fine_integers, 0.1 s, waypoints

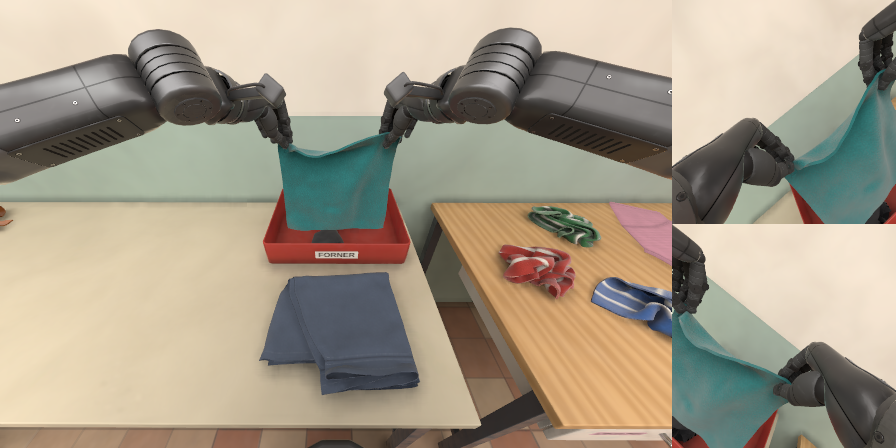R 593 -107 391, 43 17 -88, 86 21 46, 0, tips 17 42 125, 22 54 126, 4 50 126, -13 47 122, -28 49 109. L 593 106 391, 44 -18 -88, -85 23 -47, 0, tips 15 -40 125, 21 -51 126, 4 -52 126, -13 -47 122, -28 -49 110. Base. Head 0 34. Camera 122 0 549, 78 0 -63, 0 -100 0
59345,-10718,39115,17274,22444,6036,0,1673,4153,12545,2157,5437,12634,398,4966,12622,-1284,4718,12198,-2760,4870,10940,59283,10580,39096,-17057,22596,-6151,0,1547,-3999,12468,2144,-5141,12594,403,-5222,12618,-1272,-4709,12173,-2797,-4887,10964,0,0,0,-9,6010

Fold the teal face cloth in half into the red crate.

61277,-10808,39261,17412,22832,5608,0,1944,7859,10600,1919,3304,11631,488,3891,12034,-1283,4803,12117,-2752,4867,10941,61280,10625,39099,-17109,23135,-5772,0,1984,-7462,10657,1905,-3146,11604,482,-4154,12053,-1271,-4701,12171,-2790,-4884,10964,-5,55,5,-21,6009
